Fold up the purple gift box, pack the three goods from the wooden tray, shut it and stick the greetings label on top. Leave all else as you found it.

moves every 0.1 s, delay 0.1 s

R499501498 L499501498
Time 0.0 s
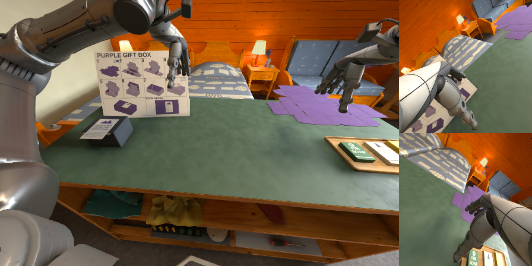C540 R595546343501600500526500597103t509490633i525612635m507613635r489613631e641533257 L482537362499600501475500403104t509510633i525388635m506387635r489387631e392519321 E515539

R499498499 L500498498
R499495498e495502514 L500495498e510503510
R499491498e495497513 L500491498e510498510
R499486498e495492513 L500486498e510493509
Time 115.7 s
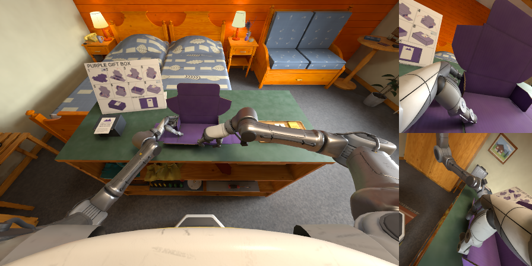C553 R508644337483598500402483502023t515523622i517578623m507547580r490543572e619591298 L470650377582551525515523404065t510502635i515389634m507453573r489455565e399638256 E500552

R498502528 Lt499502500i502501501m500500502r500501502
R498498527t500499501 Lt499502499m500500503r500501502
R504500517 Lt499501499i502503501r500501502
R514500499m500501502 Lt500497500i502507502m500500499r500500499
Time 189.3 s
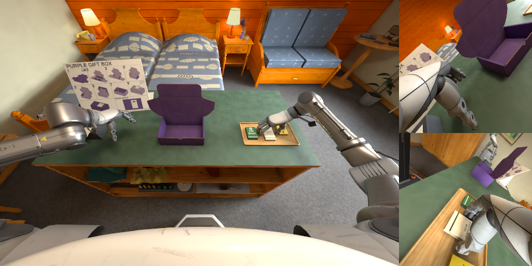C554 R596653362500600500400500500073t511506634i524596635m506596635r489596631e630598274 L409626347502600504465505406104t509510633i525387635m506388635r489387631e344559246 E500552

Rt500503500i500497500m500498500r500498500
Rt501506500i500494500m500495500r500495500
Rt501509500i500491500m500492500r500492500
Rt502510500i500490500m500490500r500490500
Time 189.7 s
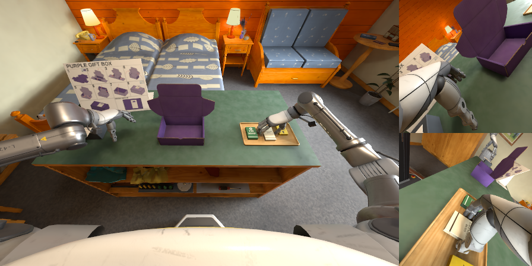C554 R595652362500600500400500500065t512510634i524591635m506593635r489593631e630598274 L409626347502600504465505406104t509510633i525387635m506388635r489387631e344559246 E500552

Rt502510500i500489500m500489500r500489500
Rt500499500i501500500m500495500r500495500
Rt500504500i500499500m500501500r499500500
Rt501512499i500497499m500501499r500499500
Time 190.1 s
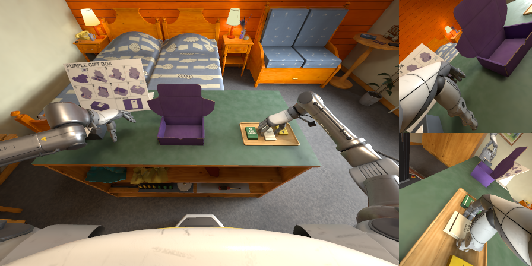C554 R595652362500600500400500500055t512513634i525585635m506584636r489584631e630598274 L409626347502600504465505406104t509510633i525387635m506388635r489387631e344559246 E500552

Rt501519498i499491499m500498499
Rt501518498m500496499
Rt501518497i499489499m500494499
Rt501517497
R500498498t501517497
R500487498t501517498
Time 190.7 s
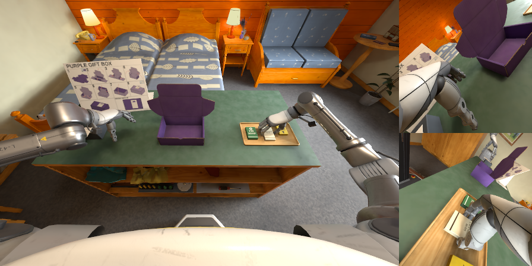C554 R595652362500600500400500500052t513517634i525585635m506586635r489586632e630598274 L409626347502600504465505406104t509510633i525387635m506388635r489387631e344559246 E500552

R500473499t501518498
R500458499t501518498
R498450498t501518497
R490454497t501518497
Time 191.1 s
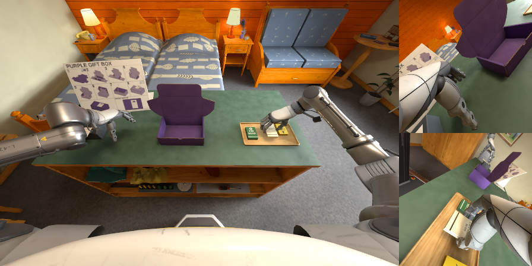C554 R595642362500600500400500500052t513516634i525585635m506585635r489585632e632594274 L409626347502600504465505406104t509510633i525387635m506388635r489387631e344559246 E500552

R480464496t501518497
R467478494t501518497
R455489493t501518497
R447496492t501518497
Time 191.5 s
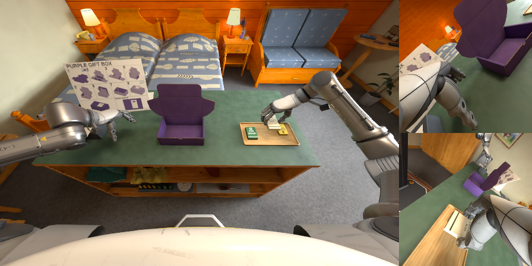C554 R587627361500600500400500500052t513516634i525585635m506585635r489585632e634589276 L409626347502600504465505406104t509510633i525387635m506388635r489387631e344559246 E500552

R444498492t500518497
R443499491t500518497
R443500491t500518497
R444500491t500518497
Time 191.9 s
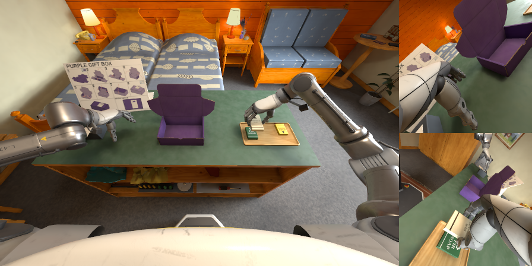C554 R565626358501600500400501500052t513516634i525585635m506585635r489585632e628594281 L409626347502600504465505406104t509510633i525387635m506388635r489387631e344559246 E500552

R444499491t500518497
R444499491t500518497
R444499491t500518497
R444499491t500518497
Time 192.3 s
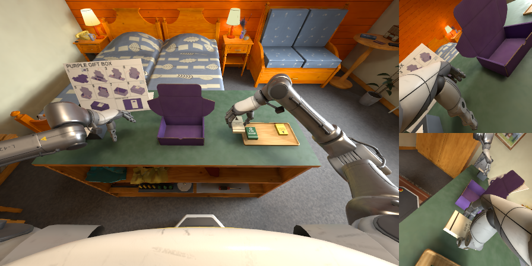C554 R542625355500600500400500500052t513516634i525585635m506585635r489585632e619599288 L409626347502600504465505406104t509510633i525387635m506388635r489387631e344559246 E500552

R444499491t500518497
R444499493t500518497
R444500496t500518497r500497499
R444500502t500518497
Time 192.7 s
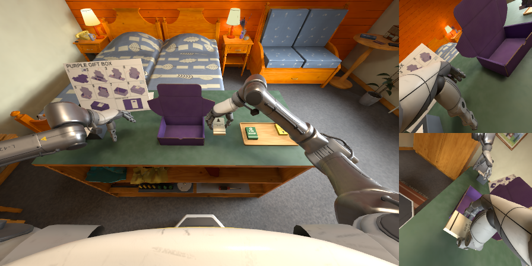C554 R518625352500600500400500500052t513516634i525585635m506585635r489585632e606603297 L409626347502600504465505406104t509510633i525387635m506388635r489387631e345559246 E500552

R445501506t500518497
R445502509t500518497r500498500
R445502511t500518497
R446502512t500518497
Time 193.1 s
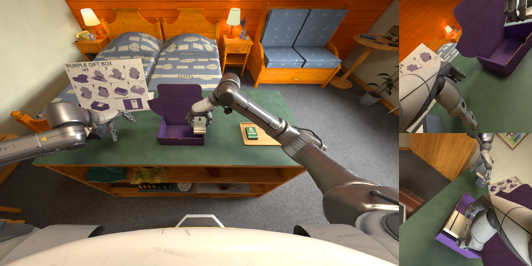C554 R495625354500600499400500500052t513516634i525585635m506585635r489585631e588603306 L409626347502600504465505406104t509510633i525387635m506388635r489387631e345559246 E500552

R449504510t500518497
R465512506t500518497
R483518503t500518497
R497514500t500518497
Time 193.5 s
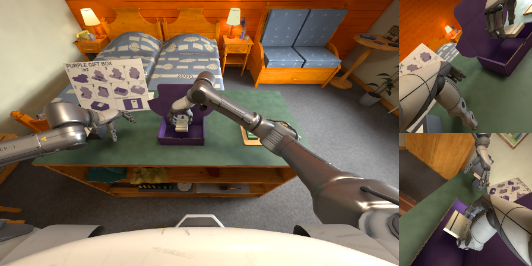C554 R475627359501600499400501500052t513516634i525585635m506585635r489585631e571602312 L409626347502600504465505406104t509510633i525387635m506388635r489387631e345559246 E500552

R502506499t500518497
Rt500518497
Rt499518497
R500502498t499518497
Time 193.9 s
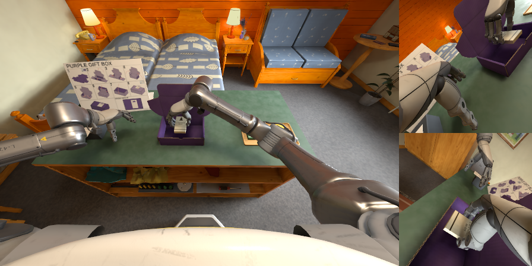C554 R474631359500600500400500500052t513516634i525585635m506585635r489585631e569603311 L409626347502600504465505406104t509510633i525387635m506388635r489387631e345559246 E500552

R501514499t499518497
R501527499t499518497
R501536498t499518497
R501536498t499518497m500495500
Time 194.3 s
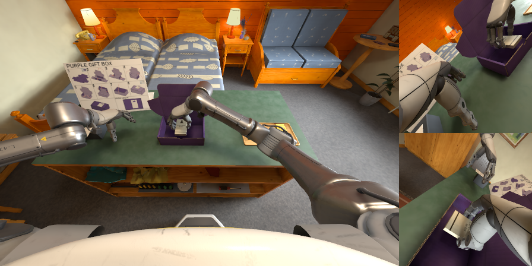C554 R474638359500600500400500500052t513516634i525585635m506585635r489585631e569605310 L409626347502600504465505406104t509510633i525387635m506388635r489387631e345559246 E500552

R501532498t499518497
R501525498t499518497
R501518498t499518497i500489499m500495499
R501513498t499518497
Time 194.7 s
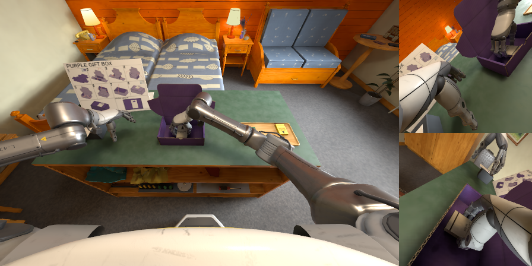C554 R474651359500600500400500500052t513516634i525585635m506585636r489586631e569610306 L409626347502600504465505406104t509510633i525387635m506388635r489387631e345559246 E500552

R501507498t499518497
Rt499518497
Rt499518497
R501501498t499518497
Rt499513498i499492499m500496499
Rt500504500i500497500m500499500r500499500
Rt500499500i500501500m500501500r500501500
hold
Ri500501500m500501500r500501500
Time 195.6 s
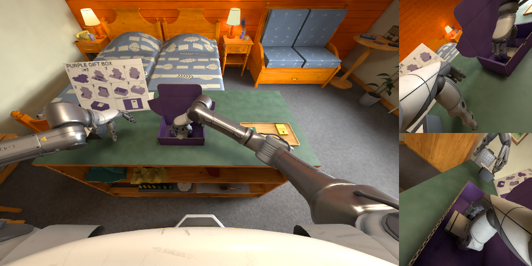C554 R474653360500600500400500500055t513514634i526586636m507586636r489586631e569612305 L409626347502600504465505406104t509510633i525387635m506388635r489387631e345559246 E500552

Rt500499500i500501500m500501500r500501500
Rt500498500i500503500m500503500r500503500
Rt499494500i500506500m500506500r500507500
Rr500506500
Rt500497500r500503500
R501498498i499501500
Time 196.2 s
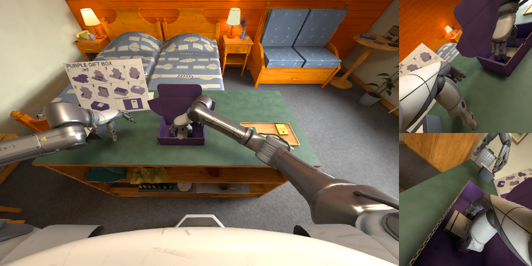C554 R474653359500600500400500500066t512509634i526592636m507592636r489593631e568612305 L409626347502600504465505406104t509510633i525387635m506388635r489387631e345559246 E500552

R501485498e488491509
R501470498
R500456498500500500500
R501450498
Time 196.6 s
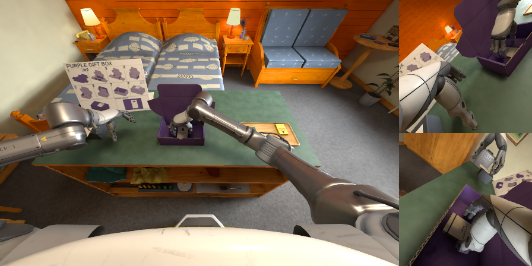C554 R474647359500600500400500500068t512509634i525593636m507593636r489593631e569611306 L409626347502600504465505406104t509510633i525387635m506388635r489387631e345559246 E500552

R508453497
R518462495
R533477491
R546489488
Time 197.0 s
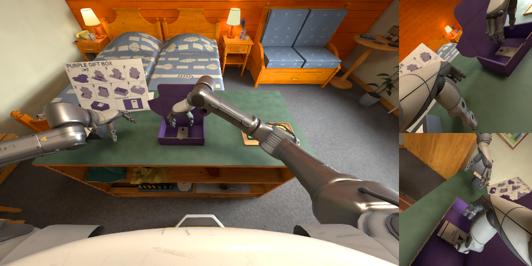C554 R477628359500600500400500501068t512509634i525593636m507593636r489593631e572604311 L409626347502600504465505406104t509510633i525387635m506388635r489387631e345559246 E500552

R553497487
R555500487
R555501487
R555500490
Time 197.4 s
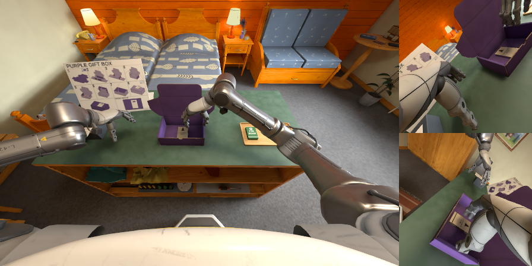C554 R497625354499600501400499501068t512509634i525593636m507593636r489593631e589604305 L409626347502600504465505406104t509510633i525387635m506388635r489387631e345559246 E500552

R555500495
R555502501
R556503505e522492491
R556503507
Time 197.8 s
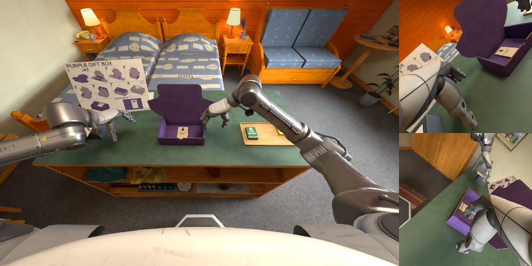C554 R519625352499600501400499500068t512509634i525593636m507593636r489593631e607603296 L409626347502600504465505406104t509510633i525387635m506388635r489387631e345559246 E500552

R556502508
R556502509
R555502509
R554502509
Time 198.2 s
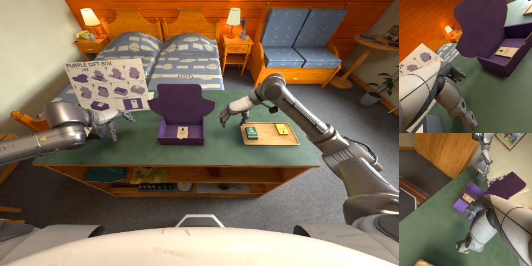C554 R541625356499600500400499500068t512509634i525593636m507593636r489593631e619599288 L409625347502600504465505406104t509510633i525387635m506388635r489387631e345559246 E500552

R554502508
R553504508
R543513506
R530524504
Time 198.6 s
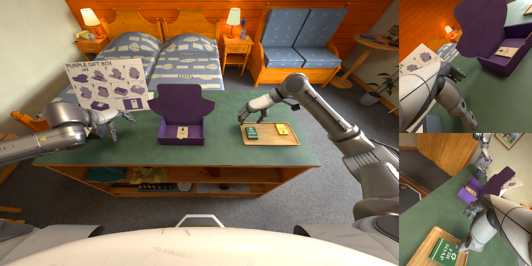C554 R564626360499600500400499500068t512509634i525593636m507593636r489593631e627593282 L409625347502600504465505406104t509510633i525387635m506388635r489387631e344559246 E500552

R515530501500500499500
R505529500
R500519498
hold
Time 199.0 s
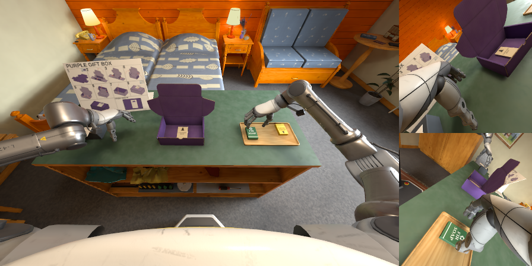C554 R572637362500600500400500500068t512509634i525593636m507593636r489593631e628596279 L409625347502600504465505406104t509510633i525387635m506388635r489387631e344559246 E500552

hold
hold
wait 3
R501500499
hold
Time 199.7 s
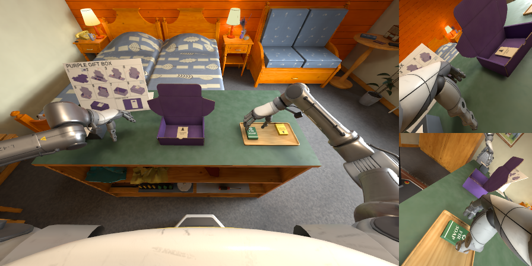C554 R572638362500600500400500500068t512509634i525593636m507593636r489593631e628597279 L409625347502600504465505406104t509510633i525387635m506388635r489387631e344559246 E500552

hold
hold
R501508499t500502500m500499500r500499500
R501515499t500506500i500497500m500498500
R501519498t500501500i500500499m500499500
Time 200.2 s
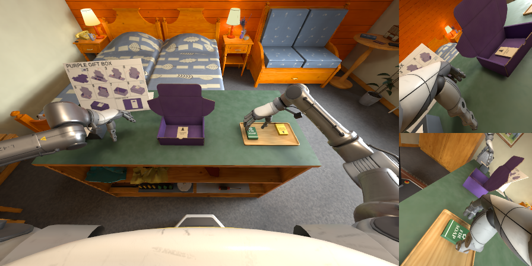C554 R572640362500600500400500500067t512510634i525593636m507593636r489593631e628597279 L409625347502600504465505406104t509510633i525387635m506388635r489387631e344559246 E500552

R500519498i500499500
R501519498i500501500
R501517498
R500511498
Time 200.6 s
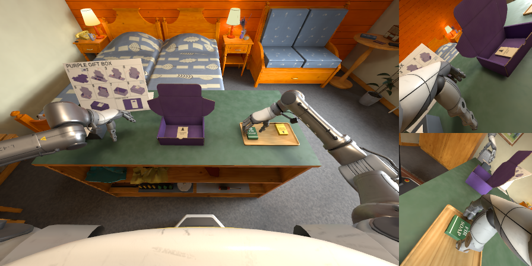C554 R573648362500600500400500500065t512510634i525592635m507592636r489593631e626600278 L409625347502600504465505406104t509510633i525387635m506388635r489387631e344559246 E500552

hold
R501501499
R502500499
R503500499
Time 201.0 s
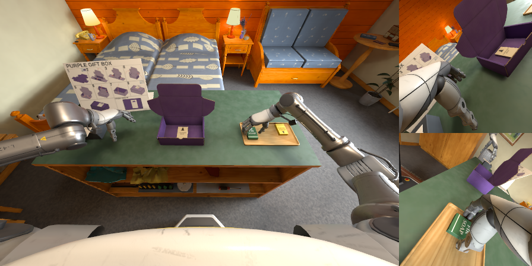C554 R573650362500600500400500500065t512510634i525592635m507592636r489593631e625601278 L409625347502600504465505406104t509510633i525387635m506388635r489387631e344559246 E500552

R504500498
R504500498
R504500498
hold
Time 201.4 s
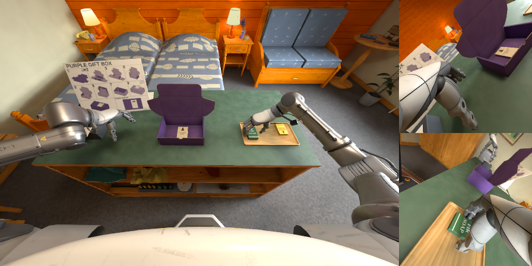C554 R574650362500600500400500500065t512510634i525592635m507592636r489593631e626601277 L409625347502600504465505406104t509510633i525387635m506388635r489387631e344559246 E500552

R502501499
hold
R500502499
R500505498
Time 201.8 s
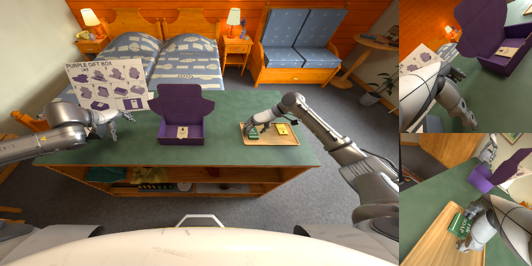C554 R575650362500600500400500500065t512510634i525592635m507592636r489593631e626601277 L409625347502600504465505406104t509510633i525387635m506388635r489387631e344559246 E500552

R500507498
R500506498
hold
hold
